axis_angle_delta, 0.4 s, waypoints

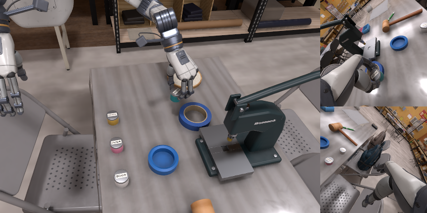R 531 3 218, 0 0 -100, 100 0 0, 96, tips 15 -12 123, 21 106 124, 4 106 125, -13 107 122, -28 104 102. L 481 424 105, 0 -1 -100, -90 -43 1, 30, tips 15 -23 124, 24 -69 125, 6 -68 125, -10 -42 56, -22 -41 51. Camera 1001 202 628, -65 21 -73, 24 97 7

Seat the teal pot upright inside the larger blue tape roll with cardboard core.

right rotation: -0.06 1.00 -0.07 0.1
left position: 3.5 7.0 -1.5; rotation: 0.03 -0.02 1.00 17.2; gripper: 1.6; thumb: 0.2 -1.6 -0.4; index: -0.1 1.0 -0.2; middle: 0.0 0.6 -0.2; ring: 0.0 0.0 0.0; little: 0.1 0.1 0.0
